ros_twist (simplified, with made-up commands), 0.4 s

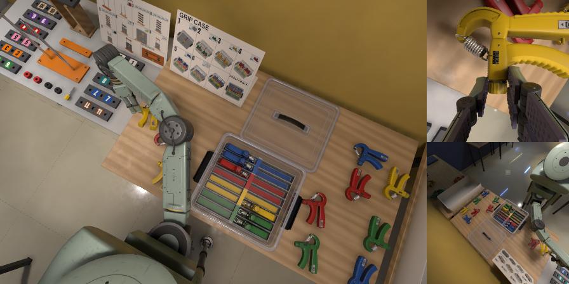R 593 421 152, -26 -29 -92, -74 -55 38, 22. Base. Camera 401 -61 1090, 22 12 -97, 47 -88 0

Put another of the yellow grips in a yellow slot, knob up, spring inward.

twist: {linear: {x: -0.088, y: -0.079, z: 0.108}, angular: {x: 0.67, y: 0.82, z: 0.83}}
gripper: {position: 0.013}
cmd_vel: {linear: {x: 0.000, y: 0.000}, angular: {z: 0.000}}
